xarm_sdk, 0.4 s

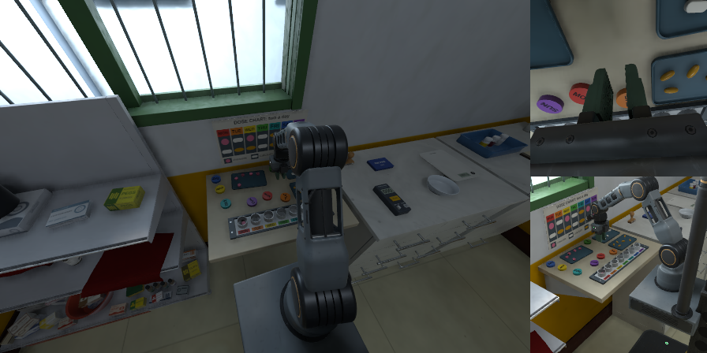R 538 -97 64, 0 0 -100, -8 -100 0, 18. Base. Camera 16 142 649, 66 -21 -72, -30 -95 0
arm.set_servo_cartesian([538.4, -97.5, 63.8, 179.8, 0.2, -4.8])
arm.set_gripper_position(163)
base.move(0.0, 0.0, 0.0)

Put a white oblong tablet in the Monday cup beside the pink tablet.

arm.set_servo_cartesian([599.9, -183.4, 61.0, 179.8, -0.1, -4.0])
